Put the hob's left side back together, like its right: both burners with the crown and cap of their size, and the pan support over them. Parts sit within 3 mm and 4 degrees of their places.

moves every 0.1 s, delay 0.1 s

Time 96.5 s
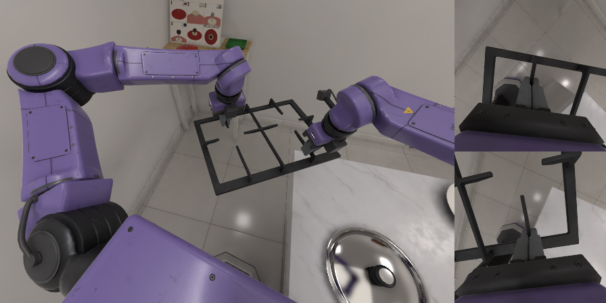C553 R561606328493597521595500531006e614547249 L499606358493597521595500531006e422545325 E525554

B498500533
B498500527
B499500521
R501495496 L501495497 B499500515
L501494496 B500500509
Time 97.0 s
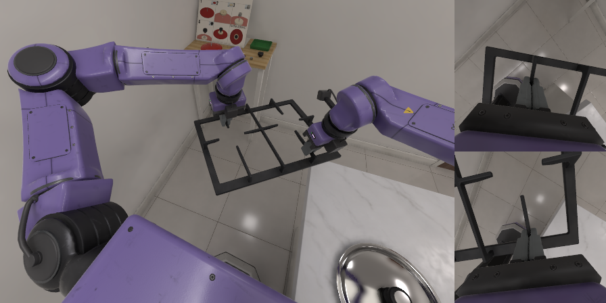C553 R561606328493598521595500531006e615547249 L499606358493597521595500531006e422545325 E525554

hold
hold
hold
hold
L499495497
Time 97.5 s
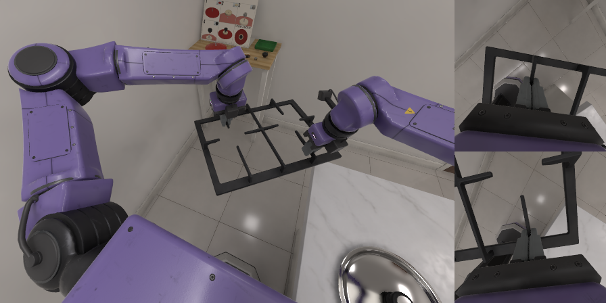C553 R561606328493597521595500530006e614547248 L500606358493597521595500530006e422545325 E525554

hold
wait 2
L500495497500500500500
B497500500
L499495497 B494500500
B489500500
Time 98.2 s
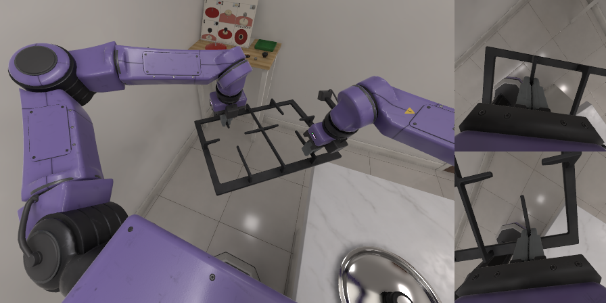C553 R561606328493598521595500530006e614547248 L500606358493597521595500530006e422545325 E525554

B486500500
B482500500
B478500500
B474500500
B471500500
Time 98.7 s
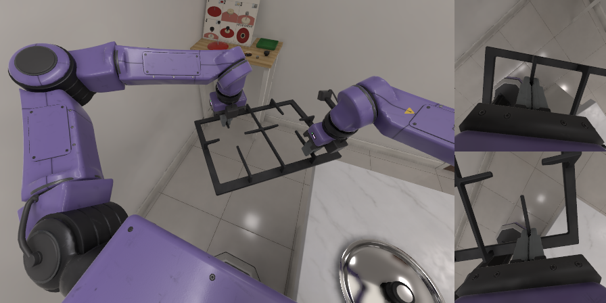C553 R561606328493598521595500530006e614547248 L500606358493597521595500530006e422545325 E525554

B468500500
B464500500
B460500500
B457500501
B454500501
